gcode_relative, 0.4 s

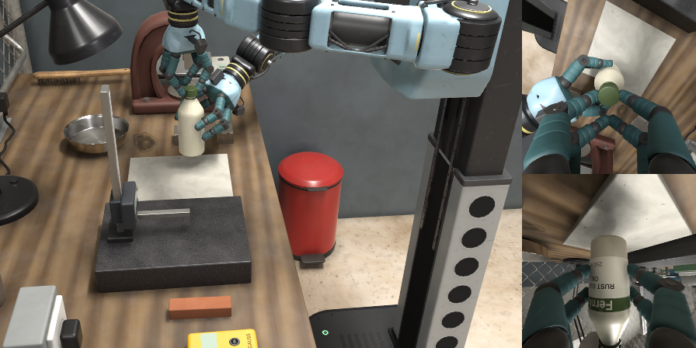R 495 -77 105, 66 55 -51, -64 77 1, 44, tips 18 -30 131, 19 30 131, -19 31 131, -19 -31 131. L 507 -92 192, 0 1 -100, 92 39 1, 20, tips 19 18 130, 19 -18 131, -19 -5 126, -19 5 126. Camera 505 1110 724, -11 -84 -53, -99 12 2

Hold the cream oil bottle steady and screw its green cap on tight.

T1 G91 G1 X0.0 Y0.0 Z0.0 A0.0 B0.0 C0.0 S29.1
T2 G91 G1 X-1.5 Y-0.3 Z-0.2 A-0.1 B0.1 C-4.0 S5.0
